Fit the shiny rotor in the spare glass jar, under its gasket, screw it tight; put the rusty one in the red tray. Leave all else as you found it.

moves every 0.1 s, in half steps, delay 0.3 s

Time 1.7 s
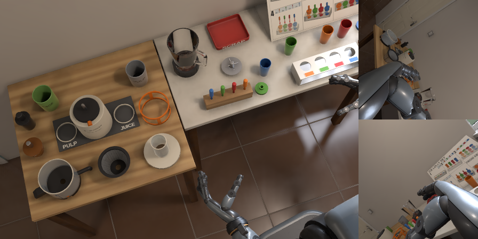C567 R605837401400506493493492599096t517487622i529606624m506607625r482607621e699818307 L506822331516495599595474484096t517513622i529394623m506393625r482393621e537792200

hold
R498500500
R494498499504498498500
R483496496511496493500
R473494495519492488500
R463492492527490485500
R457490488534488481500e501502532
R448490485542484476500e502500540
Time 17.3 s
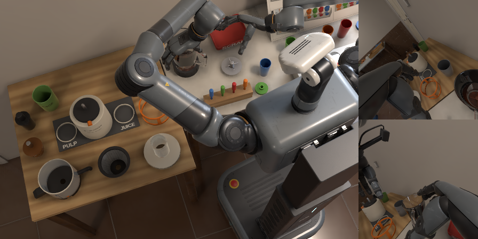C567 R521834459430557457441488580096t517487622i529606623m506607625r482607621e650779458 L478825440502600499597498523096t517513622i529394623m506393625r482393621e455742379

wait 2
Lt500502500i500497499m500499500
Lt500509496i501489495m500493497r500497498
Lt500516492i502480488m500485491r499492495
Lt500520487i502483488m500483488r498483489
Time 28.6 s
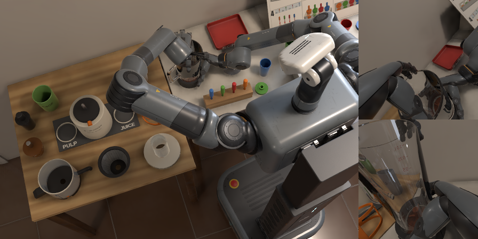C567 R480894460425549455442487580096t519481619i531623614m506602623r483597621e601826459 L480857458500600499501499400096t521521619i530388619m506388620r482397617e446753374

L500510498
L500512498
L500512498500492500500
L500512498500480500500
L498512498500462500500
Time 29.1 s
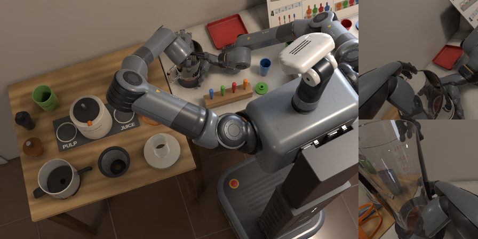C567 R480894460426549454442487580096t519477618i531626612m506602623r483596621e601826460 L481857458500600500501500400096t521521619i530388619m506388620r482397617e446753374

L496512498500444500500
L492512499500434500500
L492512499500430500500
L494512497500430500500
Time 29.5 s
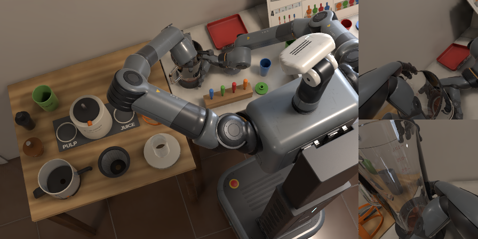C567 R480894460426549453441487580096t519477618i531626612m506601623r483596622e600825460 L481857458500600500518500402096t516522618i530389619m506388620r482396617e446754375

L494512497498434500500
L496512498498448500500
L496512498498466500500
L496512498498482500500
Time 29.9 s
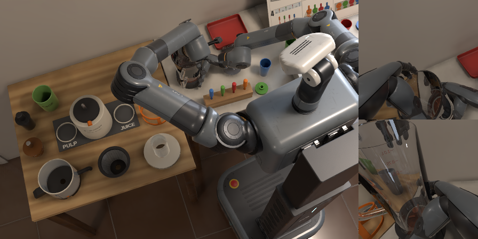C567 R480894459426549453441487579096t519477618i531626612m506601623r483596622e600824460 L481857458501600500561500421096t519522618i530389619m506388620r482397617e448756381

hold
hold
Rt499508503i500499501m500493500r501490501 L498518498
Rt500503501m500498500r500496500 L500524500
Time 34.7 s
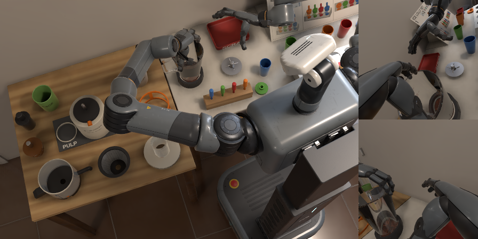C567 R520860481434564460440488579096t517463606i532630606m506631607r480630604e632779468 L481856458499600500456500410096t520522618i530388619m506389620r482397617e439770365

hold
hold
R496504504
R495504507
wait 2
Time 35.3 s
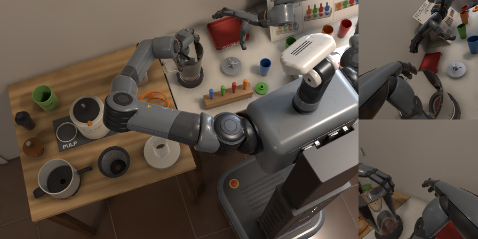C567 R520860481434564460440488579096t517463606i532630606m506631607r480630604e632779468 L481856458499600500458499409096t520522618i530388619m506389620r482397617e440768366

Lt500464509i499514504r501510501
L496520498t500484506i499507502m500505501r501506501
L498514498t500501500i500499500m500499500r500500501
L498508498i500499499m500499499r500499500
L500500498t500501499i500498499m500498499r500498500
L500496500t500501497i500498498m500498498r500498500
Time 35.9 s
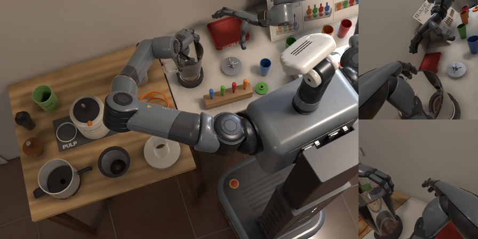C567 R520861481434564460440488579096t517463606i532630606m506631607r480630604e631779468 L481856458499600500458499409096t520522618i530388619m506389620r482397617e440768366

L502496500t500502496i500497498m500497498r500497500
L502496498t499507494i501492495m500490494r500494501
L502494498500502500500t497511492i501492495m500490494r499492499
L502488500500514500500t497513490i501493496m500492496r499490496
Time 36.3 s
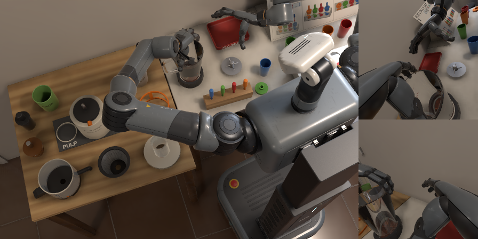C567 R519861482435564460440489579096t517463606i532630606m506631607r480630604e631779468 L481856459500600499458499409096t520524617i530386617m506386619r482395617e440768365

L502486498500528500500t497510491m500496498r499488492
L500486496500554500500t499505495
L500486496500578500500r499492494
L498492500502596500500
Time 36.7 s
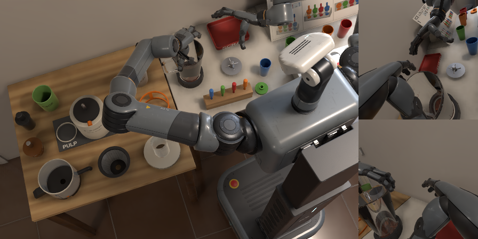C567 R519861482435564460440488579096t517463606i532630606m506631607r480630604e631779468 L482854458500600500454500411096t518527615i531377612m506376613r481386616e439768364

L500496502502606500500
L502500502500610500500r500499500
L502500502500610500500
L500500502500610502500
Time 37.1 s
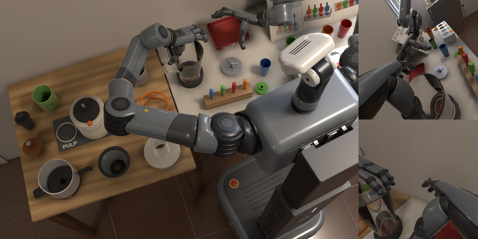C567 R519861481435564460440488579096t517463606i532630606m506631607r480630604e631779468 L481852458500600500415500447096t517532610i531376611m506374612r480375608e438777367

L500500500500610502500e551500593
L500502500500610504500
L500502502500610504500
L500502500500610504500
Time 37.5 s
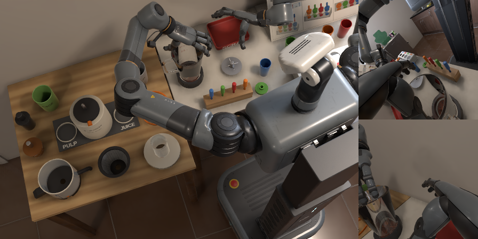C567 R519861482435564460440488579096t517463606i532630606m506631607r480630604e631779468 L481851458501600501403501525096t517532610i531376611m506374612r480374608e444784385

L500500500500610504500
L500500500501610506500
L500500500503610506500e535452529
L498500502502610504500e528442517
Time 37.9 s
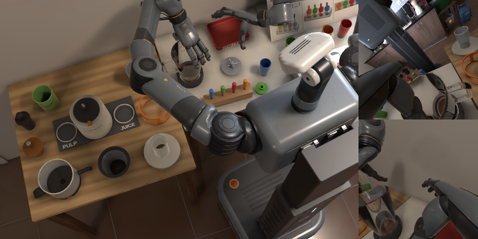C567 R519861482435564460440488579096t517463606i532630606m506631607r480630604e631779468 L482852458502600500453501588096t517532610i531376611m506374612r480374608e455782401

L498500500500612504500
L498500500500610504500
L498498500502610502500
L498498500502610502500e487446471
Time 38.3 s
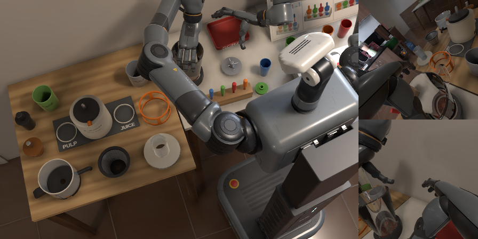C567 R519861482435564460440488579096t517463606i532630606m506631607r480630604e631779468 L481852458502600500532499595096t517532610i531376611m506374612r480374608e462774407

L498500500502610502500
L498502500502608502500e469468455
L500504500502602502500
L500510500502586500500
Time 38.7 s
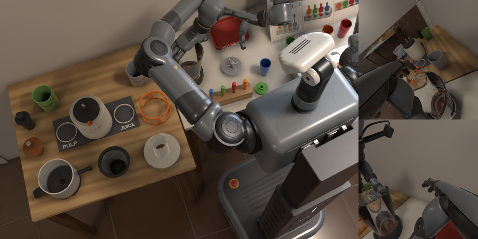C567 R519861482435564460440488579096t517463606i532630606m506631607r480630604e631779468 L481852458501600500592499540096t517532610i531376611m506374612r480374608e461764403

L500516500500566500500
L500518500500538500500
L500514500500516500500
L500508500
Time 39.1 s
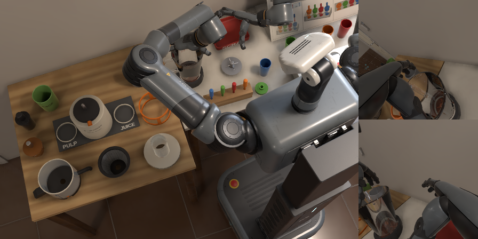C567 R519861481435564460440488579096t517463606i532630606m506631607r480630604e631779468 L481853459500600500594500467096t517532610i531376611m506374612r480374608e455758393

hold
hold
hold
Lt500498504i499505505m500505506r501505505
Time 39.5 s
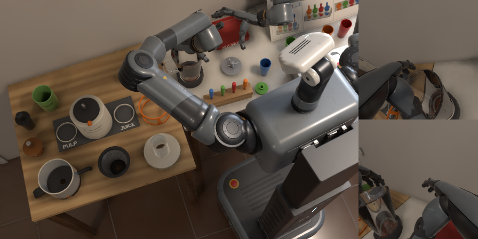C567 R519861482435564460440488579096t517463606i532630606m506631607r480630604e631779468 L481856458500600499587500450096t517532610i531376611m506374612r480374608e453758391

Lt501489508i499511506m500511505r501514507
Lt502481511i498514507m500514505r501514507
Lt502482508i498515506m500514504r501515506
Lt503473509i499506504m500511504r501515504
Lt504465509i499512504m500510504r501515503
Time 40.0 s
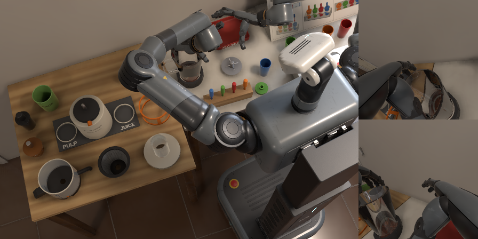C567 R519861482435564460440488579096t517463606i532630606m506631607r480630604e631779468 L481856458500600500587500450096t518529614i531380615m506379616r481379613e453758391

Lt504465510i498516505m500512504r501515502
Lt501468508i498519505r501515502
Lt499469507m500514503
Lt498466509i498516505m500512503r501512502
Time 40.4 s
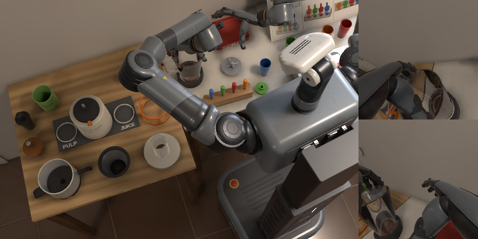C567 R519861481435564460440488579096t517463606i532630606m506631607r480630604e631779468 L481855458500600500587499450096t520519619i530384617m506386619r482395618e453758391

Lm500511502
Lt498466508
L500504500
L500514500
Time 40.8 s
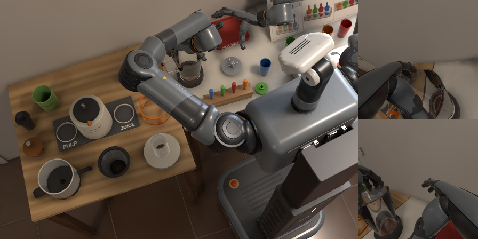C567 R519861482435564460440488579096t517463606i532630606m506631607r480630604e631779468 L481855458500600500587500450096t521520619i530387618m506388620r482398619e453758391

L500524500502498500500
L500524500502486500500
L500524498500470498500
L500524498498444498500
